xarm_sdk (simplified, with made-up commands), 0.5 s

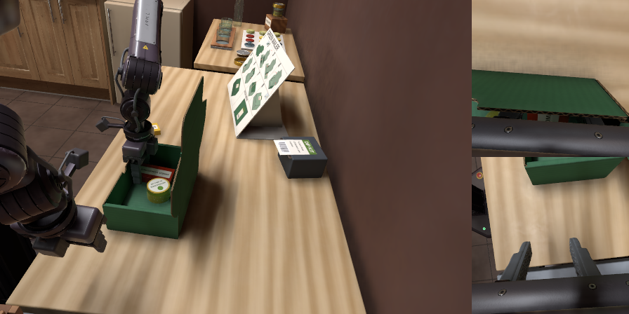R 411 -261 133, -1 36 -93, 100 2 0, 51. L 389 66 19, 0 0 -100, -2 100 0, 55. Base. Camera 664 -585 608, -3 80 -60, 99 11 11
right.set_servo_cartesian([411.4, -261.2, 132.8, 179.9, -21.2, 91.0])
right.set_gripper_position(392)
left.set_servo_cartesian([388.8, 65.7, 18.8, 179.9, -0.3, -178.9])
left.set_gripper_position(422)
base.move(0.0, 0.0, 0.0)

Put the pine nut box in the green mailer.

right.set_servo_cartesian([411.4, -260.7, 132.8, 180.0, -21.1, 91.0])
left.set_servo_cartesian([388.8, 66.4, 25.8, 179.9, -0.5, -178.9])
left.set_gripper_position(524)
base.move(0.0, 0.1, 0.0)
